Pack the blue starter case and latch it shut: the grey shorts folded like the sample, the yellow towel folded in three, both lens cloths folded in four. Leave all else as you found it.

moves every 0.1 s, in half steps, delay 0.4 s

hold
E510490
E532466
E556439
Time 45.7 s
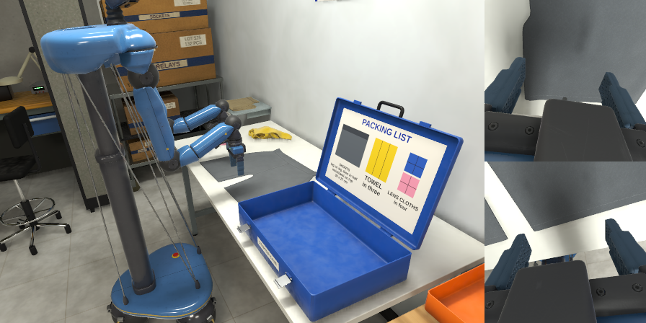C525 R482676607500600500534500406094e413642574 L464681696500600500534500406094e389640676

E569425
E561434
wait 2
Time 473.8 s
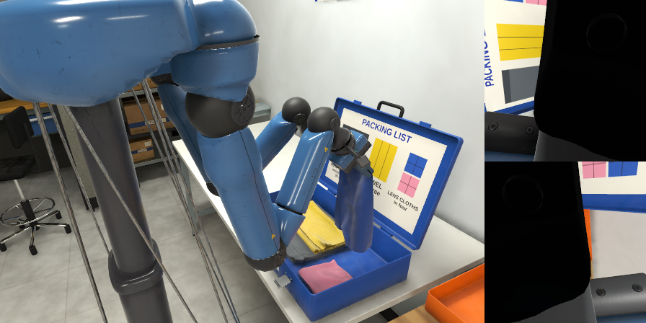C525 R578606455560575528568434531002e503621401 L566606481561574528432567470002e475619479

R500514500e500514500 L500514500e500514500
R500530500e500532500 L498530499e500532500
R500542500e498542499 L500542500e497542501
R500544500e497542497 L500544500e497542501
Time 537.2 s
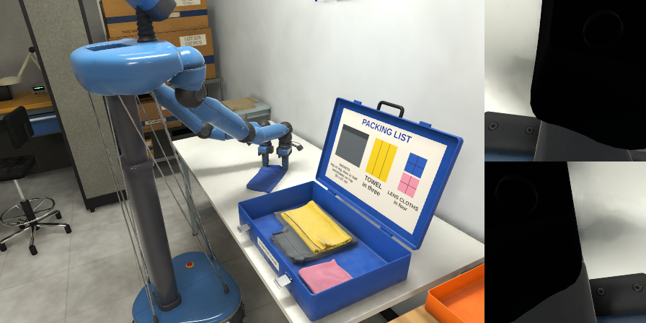C525 R545707662499600498541502591003e494628607 L519707673500600497460497408002e441640658

R495474492 L495474492
R495474492 L495474490
R495478490 L495476490
R498484492 L496484495
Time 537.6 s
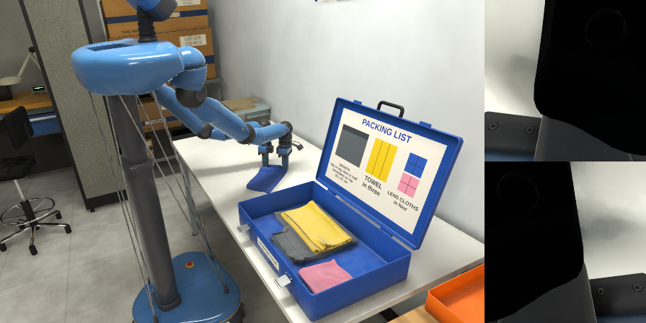C525 R545706662499600497541503591003e493630605 L518706673499600497460497409002e441641658

hold
R498500499
L500500500
hold
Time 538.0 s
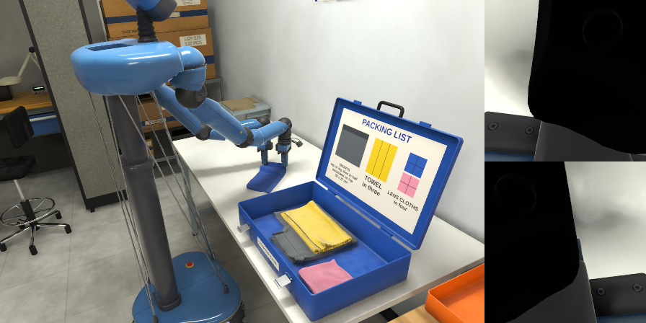C525 R544700660499600497541503591003e491633603 L517700671499600497460497409002e440642657

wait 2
L501498498
hold
L501500498
hold
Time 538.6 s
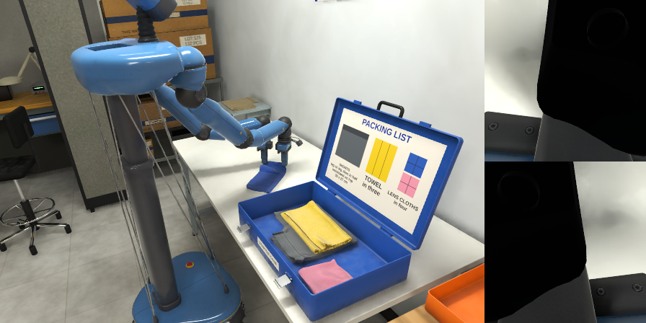C525 R544699659499600497541503591003e490634602 L517700671499600497460497409002e440642657

hold
R499496497 L498496496503502499500
R497492493504500498500 L496492495504502498500
R493486488508500496500 L492486490508500496500
R491480485510500495500 L489480483510500495500
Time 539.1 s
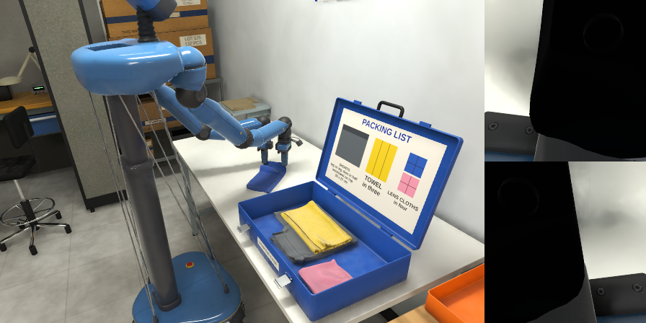C525 R544700659499600497541503591003e490634602 L517699671499600497460497409002e440642656

R489476481513500494500 L487476480513500494500
R488474478516498494500 L487474480516500494500
R488472475516498494500 L488472478517500492500
R486472477516500494500 L486474477516500494500
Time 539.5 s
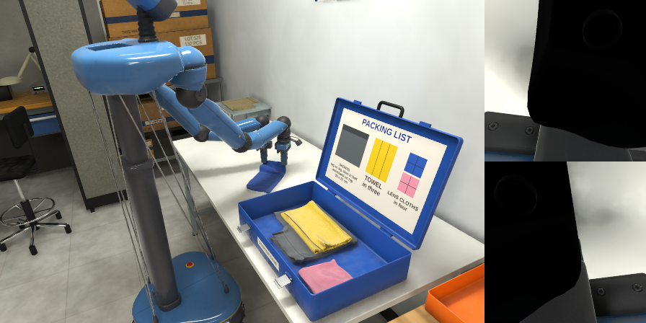C525 R543697657501600502541497591003e487639598 L516696668502600502459503409002e436644654

R486474477514500493500 L486474477516500494500
R485474476514500493500 L487472477516500494500
R486472474513500494500 L485472476513500494500
R486470474513500494500 L485470476513500494500
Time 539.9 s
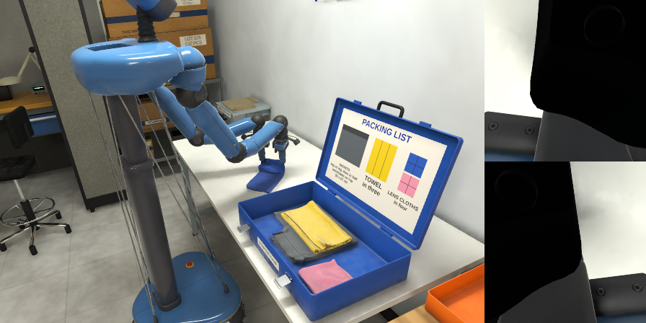C525 R540690652506599515540484590003e480647588 L513691663507599515460516410002e431648649

R488470475513500494500 L486470474513500494500
R486470474512500496500 L486470474513500494500
R486474474512500496500 L486474474513500494500
R485480471510500495500 L484480473510500495500
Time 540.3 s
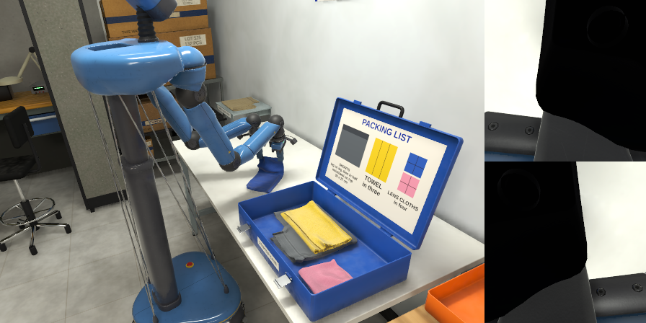C525 R537684646511596525539472588003e474652580 L510684658512596525461528412002e427650645

R484486470508500496500 L484486470509500497500
R485494469507500497500 L483494467507500497500
R481500466 L483500465
R481504464 L481504464
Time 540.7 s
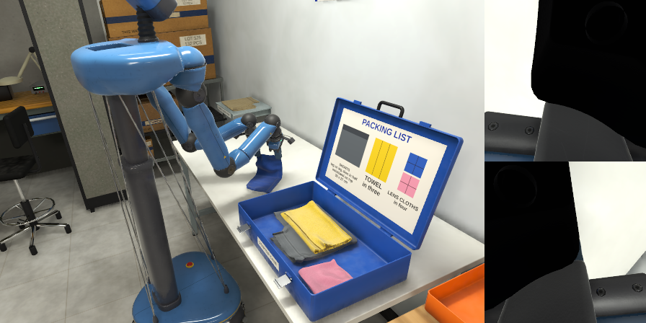C525 R534678640515593534538463585003e468655573 L507678652516593534462538416002e423651641

R481508464 L481508464
R481512466497500501500 L481510466496500502500
R485518469493500503500 L484518470493500503500
R485524471490500505500 L483526472492500504500
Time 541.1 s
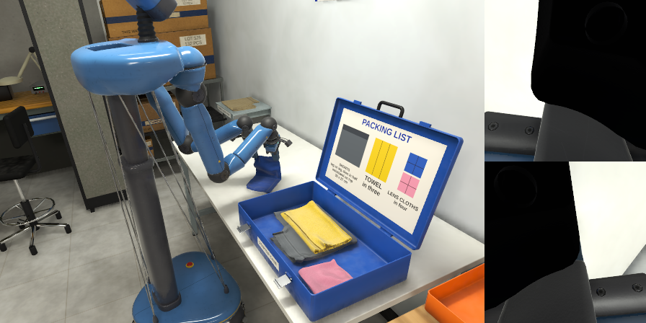C525 R530678634516591537537460584003e464656568 L504678645517591537463541417002e421652639

R484530473490500505500 L484532473490500505500
R483536475490500505500 L486534474490500505500
R484536473488500504500 L486534474490500505500
R487532472488500504500 L484534473487500506500
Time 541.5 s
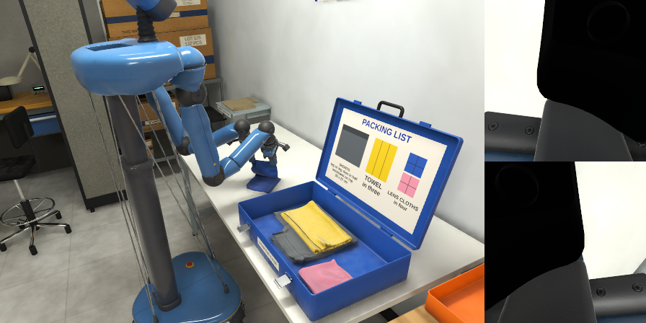C525 R527681626515593534538463585003e458658564 L500681638516593534462538416002e418653638

R484532473488500507500 L484532473487500506500
R486530474487500506500 L486530474487500506500
R488528475487500506500 L488528475487500506500
R490524479490500505500 L490524479490500505500
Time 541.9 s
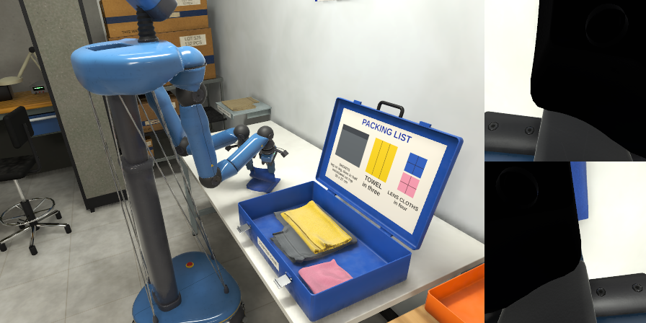C525 R523690619511596525539473588003e454658561 L496690631511596525461528412002e415654638

R494516484493500503500 L493516486493500503500
R495510490496500502500 L497510491494500501500
L499504494
hold
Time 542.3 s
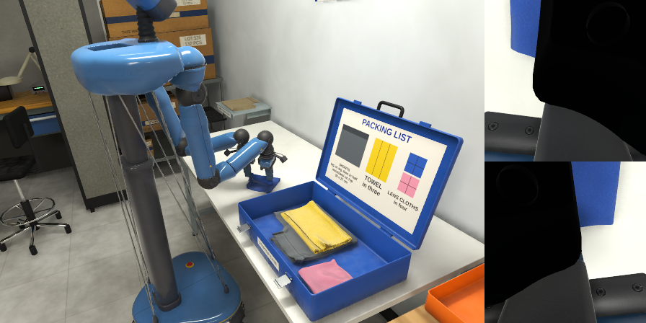C525 R520696614507598516540483590003e453658560 L494696626507598517460518410002e414654638

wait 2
R498502499498500499500 L498502499
R498506496497500501500 L498504496499500502500
R497510491496500502500 L497508491496500502500
R496514488494500501500 L495514485493500503500
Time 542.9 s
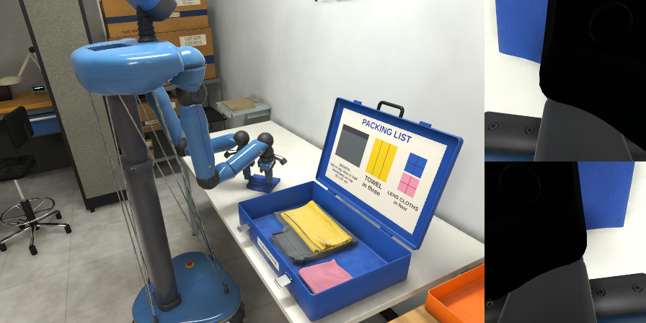C525 R520697613506599514540484590003e453658560 L493697625507599514460516410002e414655638

R494518484493500503500 L495518482493500503500
R493520481493500503500 L494520484492500504500
R493518481493500503500 L494518484492500504500
R494516484493500503500 L494516487493500503500
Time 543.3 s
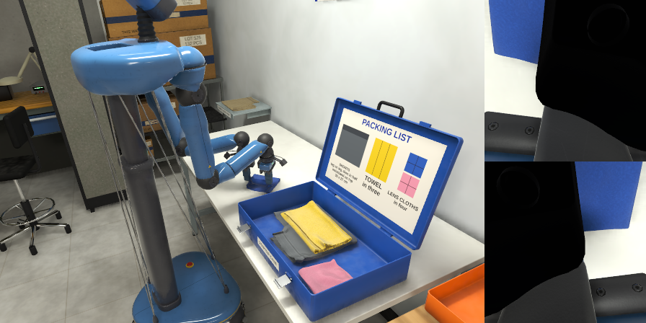C525 R519700611505599511540488591003e452659559 L492700623505599512459513410002e414655638

R497512491494500501500 L497510491494500501500
R499506494496500502500 L498506496
R499502497 L498504499497500501500
R498500499
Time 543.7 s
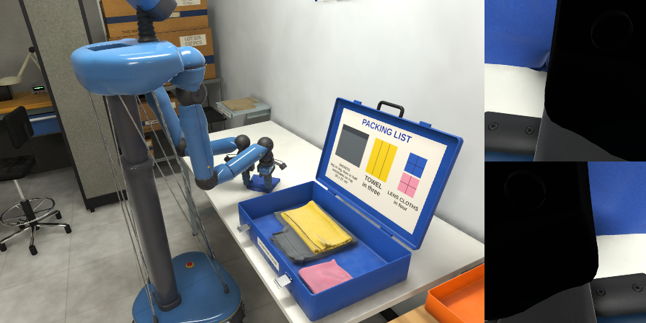C525 R518703608503600507540492591003e451659559 L491703619503600507459508409002e414654638

hold
hold
R500500500501500498510 L500500500502500501510
R500500500501500498522 L501500498502500501522
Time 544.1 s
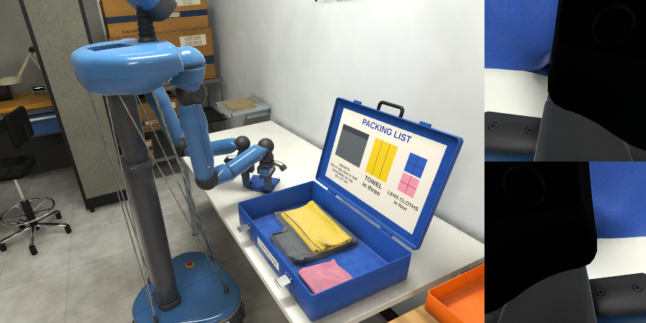C525 R518705606502600505540495591003e451659559 L491705619502600504459505409002e413655638

R499500497497500501500 L501498496
R498496496496502502532 L498494496497500501524
R498492496 L498490496
R497486493500500500516 L498486496499500502503
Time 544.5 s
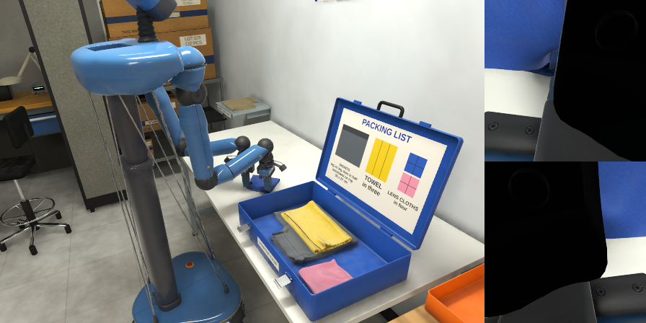C525 R517705606503600505540494591003e451659558 L491705618502600505459505409010e414654638

R497478493497498501500 L497480493497500501500
R498472496 L499472494497500501500
R498470499 L499468497
R500468500 L500468500499500502500
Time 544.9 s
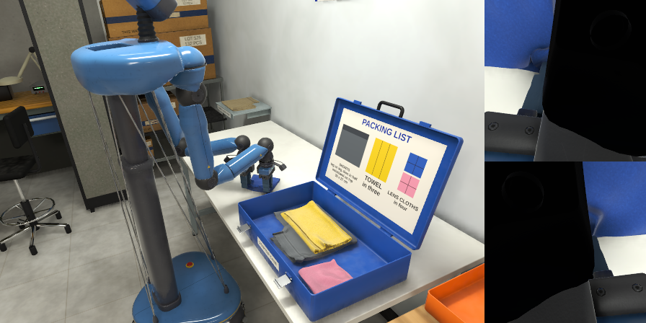C525 R517703606502600503541496591039e451659559 L491703618501600504459504409038e414655638

R500474500 L500476500
R500482500 L500482500
R500490500 L498490499
R500496500
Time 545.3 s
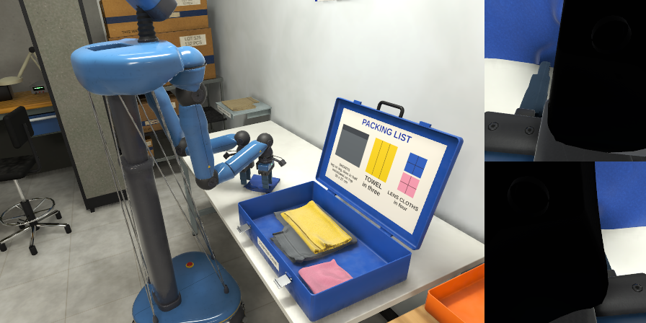C525 R517697605502600502540497591038e452659559 L490697617501600503459503409037e415654638

hold
hold
R500504500 L502504501
R500508500500500500503 L502508501501500498503
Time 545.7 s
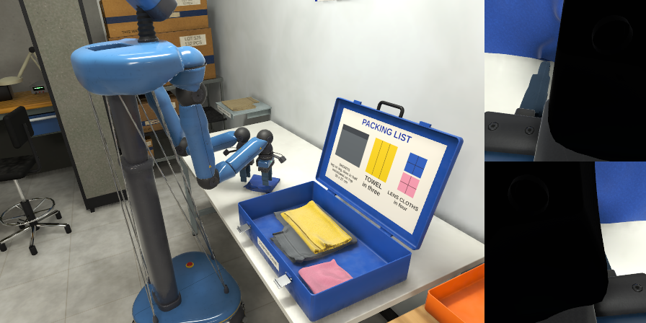C525 R517694605501600502540497591038e453658560 L490694617500600502459502409037e416654638

R500514500 L503514502
R500522500503502499504 L503522502503500499505
R502528501 L505528503504498498500
R502530501504500498500 L506530502
R502530501 L503530502503500499500
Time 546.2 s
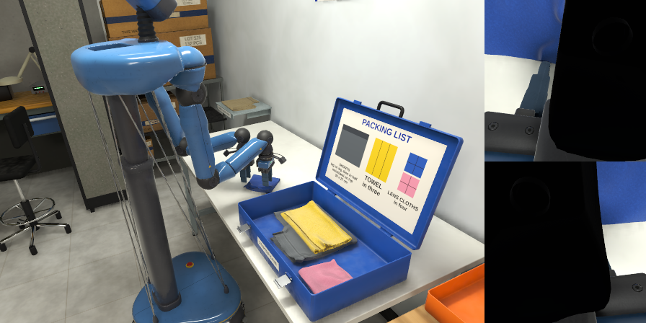C525 R517696605501600502540497591039e453658560 L491696617501600503459503409037e415654638

R500530500503500499500 L501530503504500498500
R500528500 L500528500
R498524499 L500524500
R499516502 L500516500
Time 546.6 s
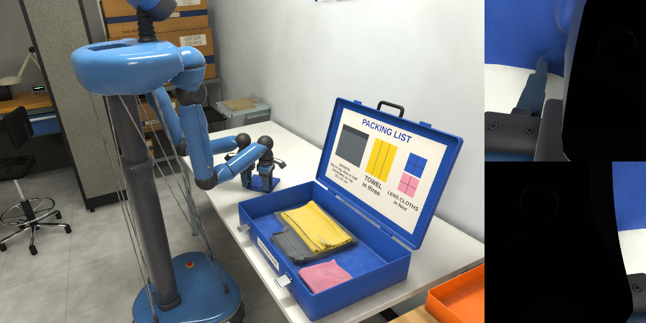C525 R517702605502600504541495591042e451659558 L492702618502600505460505409042e415654638

R499510502 L500510500
hold
R500508500502500501497 L500508500499500502497
hold
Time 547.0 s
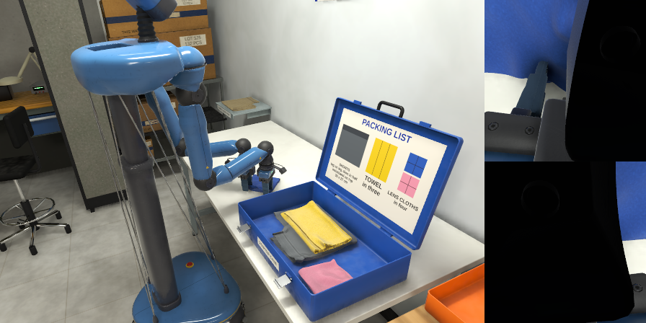C525 R517707605502600505541494591042e450659558 L492707618503600506460507409042e414654638

R501508503500500500493 L500508500500500500496
R501508503503500499500 L501508503
R503508507506500499492 L501508506503500499496
R503508507 L503508507
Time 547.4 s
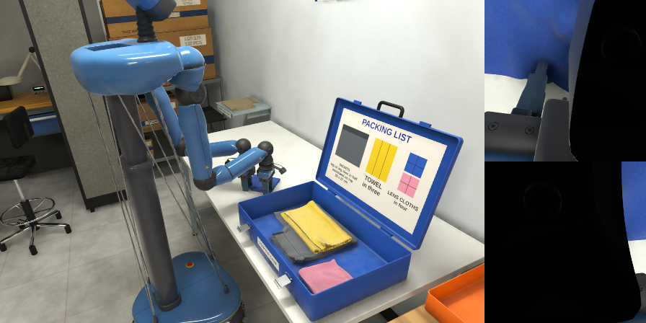C525 R517707605502600505541495591042e450659558 L492707618502600505460506409042e415654638

R505508510504500498495 L503508507503500499496
R506508513 L503508509
R507508512506500499494 L505508510503500499496
R507508514 L505508510504500498500
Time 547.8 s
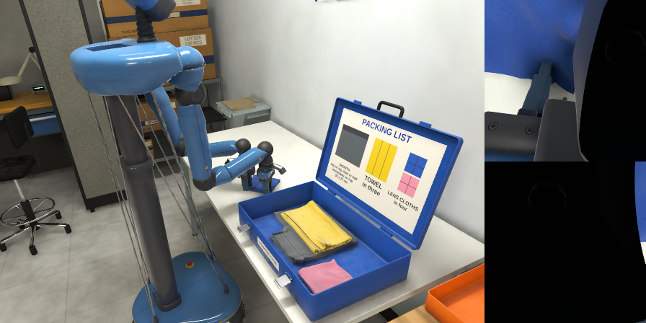C525 R517707604502600505541494591031e450659558 L492707618503600507460507409034e414654638

R508508513504500498500 L505508510504500498496
R507508512
L503508509502500501497
hold
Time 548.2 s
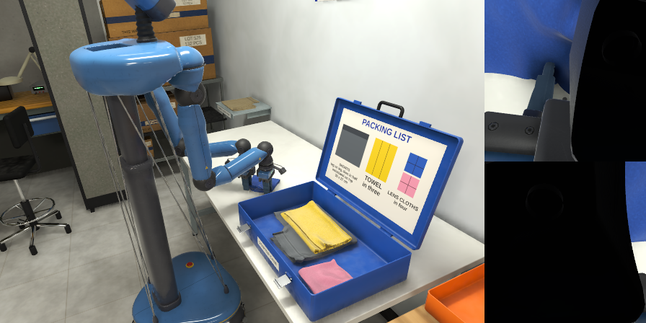C525 R517707605503600507541492591022e450659558 L492707618504600508460509409027e414654637

L503508507
R506508509504500498494 L503508507501500498496
R507508512
R507508512506500499490 L503508507502500501496
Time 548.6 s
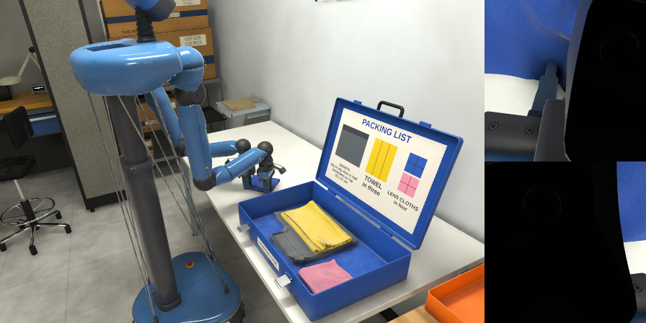C525 R517707606503600507541492591023e450659558 L493707619504600509460510409022e415654638

R507508514 L503508509
R507508512501500498494 L503508509499500502496
R506508509 L503508509
R504508505500500500497 L502508508499500502497
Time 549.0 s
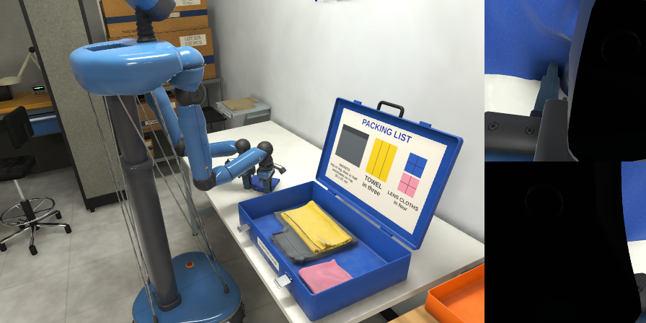C525 R517707606504600507541492591023e450659558 L493707619505599510460511409015e414654638

R504508505 L502508508
R502508504 L500508507502500501497
R504508505500500500500 L501508506
L501508506499500502497
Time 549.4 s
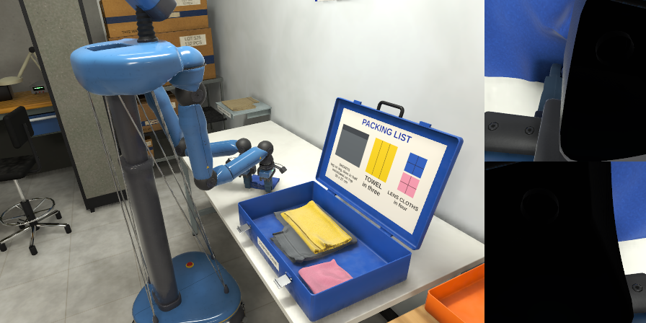C525 R518707609504600509541490591006e451659558 L494707621505599509460510409010e415654638

hold
hold
hold
R502506501
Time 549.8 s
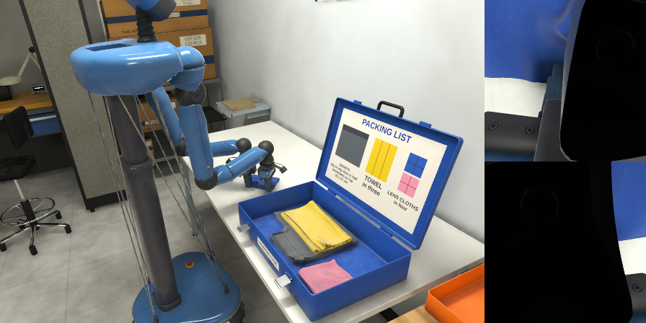C525 R519707609504599509541490591006e451659559 L494707622505599510460511409006e415654638

R502502501 L499502502
R502496501 L499498502
R503490502500500500490 L501490503
R503482502 L499482504
R505476503 L500476507
R507474507 L501474510
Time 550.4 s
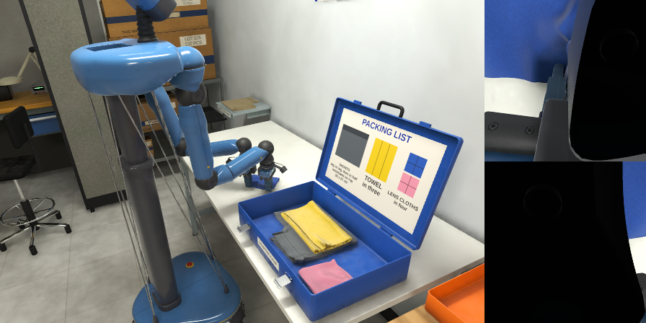C525 R519707609504599509541490591006e451659559 L494707622505599509460510409006e415654638

R507474512 L502476511
R504478512 L505480510
R503488507 L504486508
hold
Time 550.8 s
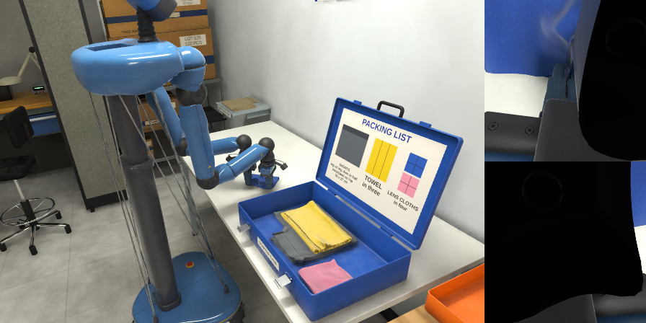C525 R520702610504599509541490591006e453658560 L494702623504599509460510409006e415654639

hold
hold
hold
hold
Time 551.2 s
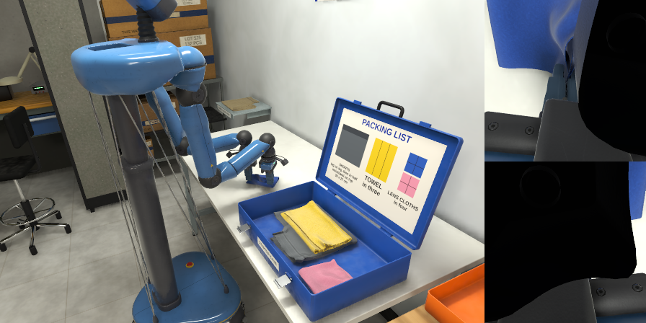C525 R521699612504599509541490591006e455658561 L495699625504599509460510409006e416654639

hold
hold
hold
hold
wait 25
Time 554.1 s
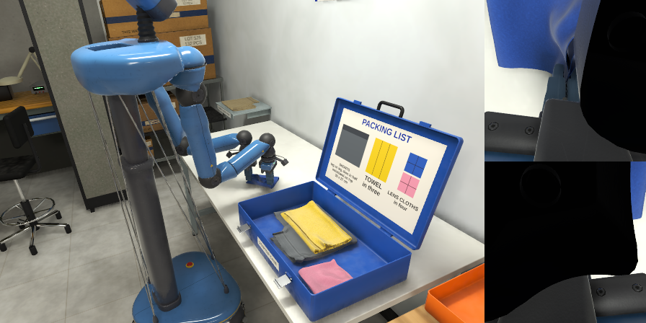C525 R521699612504599509541490591006e455658561 L495699625504599509460510409006e416654639

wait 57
R498498499500500500516
R498496496500500500540
R497496493
R497498491
R496502492494500501500
R498504496491500503500
R499510497
R500516500
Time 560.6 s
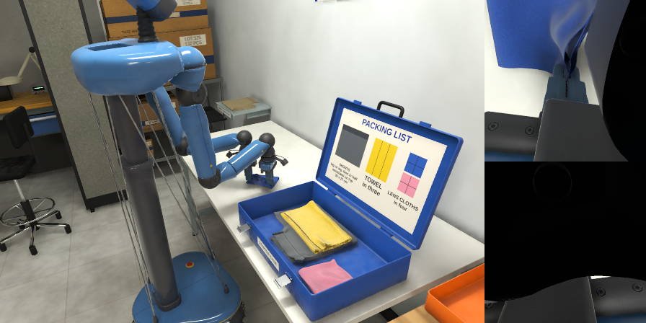C525 R520699611504599509541490591006e454658561 L495699625504599509460510409006e416654639

R500518500499500502500
R499518502
R501516503
R502512501
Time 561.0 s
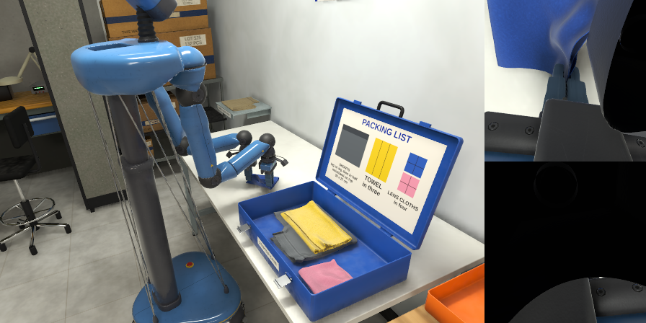C525 R520700610503600505541494591024e455658561 L495699625504599509460510409006e416654639

R500504500
hold
hold
R500500500
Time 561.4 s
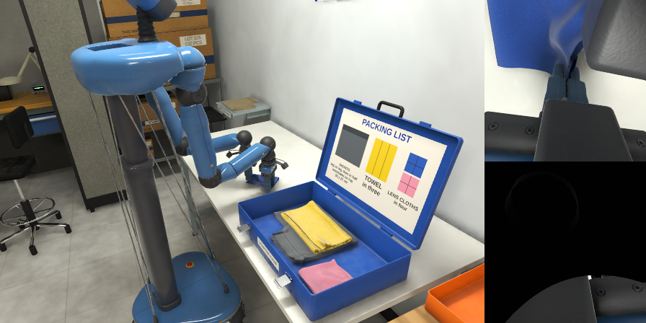C525 R520705610502600505541495591046e455658561 L495699625504599509460510409006e416654639

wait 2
R500504500
R500508500501498498494
R498508499
R498504499500500500490
R500500500500500500490
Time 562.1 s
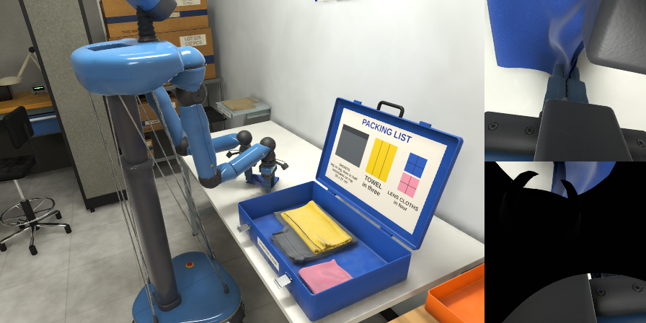C525 R520705610502600505541495591046e455658561 L495699625504599509460510409006e416654639

R502500501500500500490
R502500504503500499490
R502498504507500497490
R502498504505500496490
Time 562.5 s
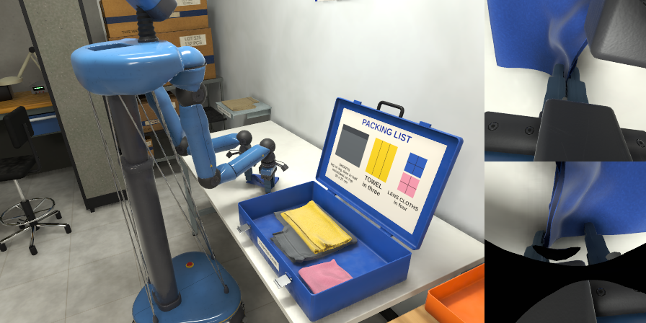C525 R520706610502600505540494591036e454658561 L495699625504599509460510409006e416654639

R501500503501500498490
R499500504500500500490
R501498506500500500490
R502498504
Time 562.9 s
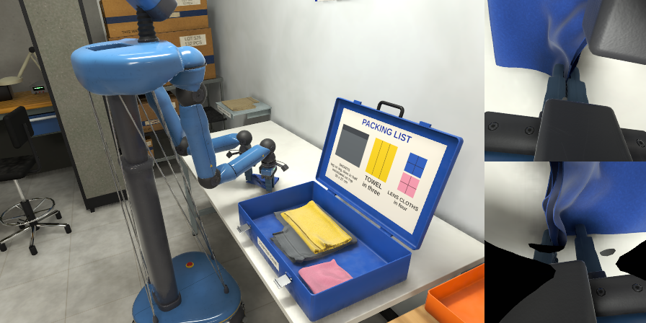C525 R520706611504600508540491591026e453658560 L495699625504599509460510409006e416654639

R502500504
R502500504500500500490
R502498501500500500492
R500498500500500500492
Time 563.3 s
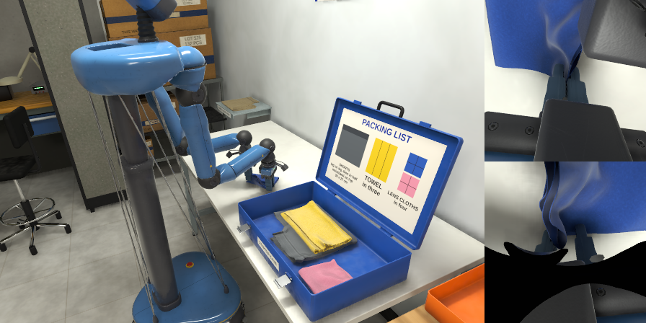C525 R521706612504600508540491591026e454658561 L495699625504599509460510409006e416654639

R500498500500500500495
R500496500
R500492500
R501482503
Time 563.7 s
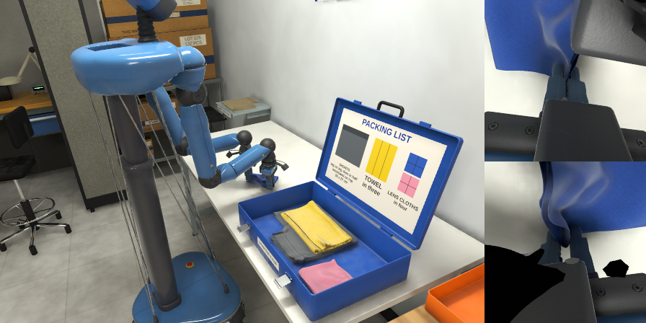C525 R521706612504600508540491591010e454658561 L495699625504599509460510409006e416654639

R501476503500500500490
R501474503
R501476503503500499500
R501486503
